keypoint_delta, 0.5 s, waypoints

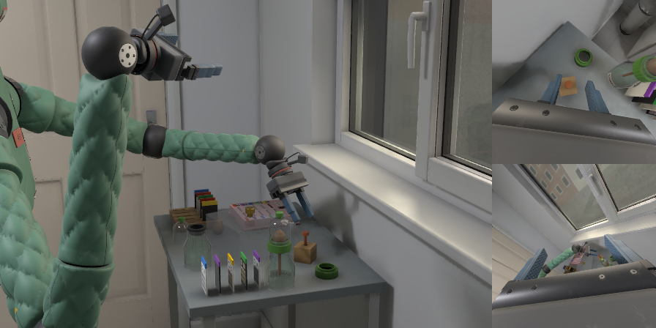R -101 93 1210, 58 7 81, 72 43 -55, 110. L 147 576 1684, 41 79 -45, -73 0 -68, 46. Base. Camera 709, 0 25 97, 100 2 0

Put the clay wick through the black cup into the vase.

L509519500500501501500501501 B499500500
